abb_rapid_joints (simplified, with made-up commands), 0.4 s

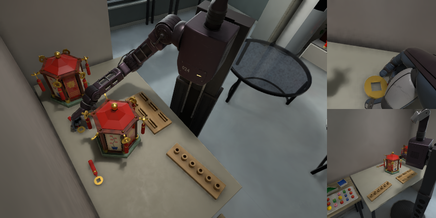R joints -4 35 4 78 39 -34 37, 461 -387 14, 29 37 -88, 78 -63 0, 29, tips 12 11 104, 12 68 105, 5 37 62, -8 34 55, -18 33 50. Torso joints 762. Base. Camera 736 170 910, -57 -25 -78, -53 84 12
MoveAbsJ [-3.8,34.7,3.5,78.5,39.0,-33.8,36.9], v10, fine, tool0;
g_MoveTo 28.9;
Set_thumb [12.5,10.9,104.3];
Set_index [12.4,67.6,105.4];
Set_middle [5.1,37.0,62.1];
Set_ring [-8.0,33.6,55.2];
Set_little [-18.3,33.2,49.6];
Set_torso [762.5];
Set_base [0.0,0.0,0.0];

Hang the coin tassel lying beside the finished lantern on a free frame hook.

g_MoveTo 18.3;
Set_thumb [12.5,16.9,104.3];
Set_index [12.5,59.3,105.4];
Set_middle [5.1,37.1,61.5];
Set_ring [-8.0,33.5,55.2];
Set_little [-18.1,33.3,48.8];
Set_base [0.0,0.1,0.0];
